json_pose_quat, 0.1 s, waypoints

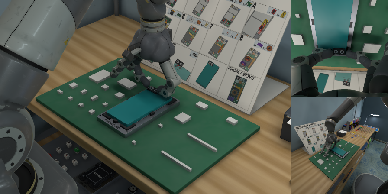R 581 251 40, 0 0 -100, -10 99 0, 32, tips 0 -29 158, 30 122 159, 0 26 160, -30 121 160. Base. Camera -72 -533 692, 52 65 -55, 77 -63 -2
{"arm": {"position": [0.581, 0.251, 0.040], "rotation": [0.000, 0.051, -0.999, 0.000], "gripper": 0.032, "thumb": [0.000, -0.029, 0.158], "index": [0.030, 0.122, 0.159], "middle": [0.000, 0.026, 0.160], "ring": [-0.030, 0.121, 0.160]}, "base": [0.000, 0.000, 0.000]}

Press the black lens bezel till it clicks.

{"arm": {"position": [0.580, 0.250, 0.046], "rotation": [0.000, 0.045, -0.999, -0.003], "gripper": 0.021, "thumb": [0.000, -0.024, 0.158], "index": [0.030, 0.124, 0.158], "middle": [0.000, 0.022, 0.160], "ring": [-0.030, 0.124, 0.158]}, "base": [0.000, 0.000, 0.001]}
